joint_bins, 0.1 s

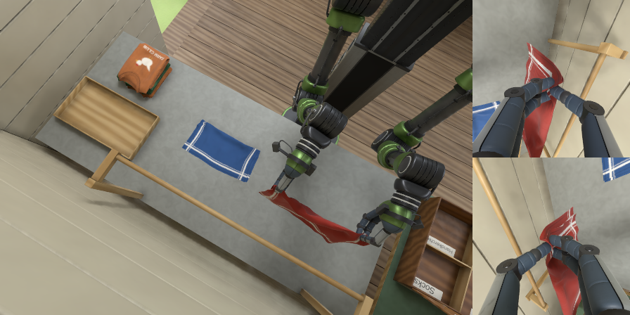R joints -14 24 126 -18 -77 -166, 647 -135 442, 56 1 -83, -82 13 -56, 0, tips 0 -9 143, 12 5 145, -12 5 146. L joints -13 23 127 -18 -77 -166, 646 143 441, 57 0 -82, 81 14 56, 0, tips 0 7 143, 12 -4 146, -12 -4 145. Torso joints 716. Base. Camera 804 -235 1157, -23 -8 -97, -50 87 5

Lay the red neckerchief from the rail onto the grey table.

128 124 125 128 131 129 0 128 128 128 128 128 128 128 128 128 128 124 125 130 132 126 1 128 128 128 128 128 128 128 128 128 128 128 128 128
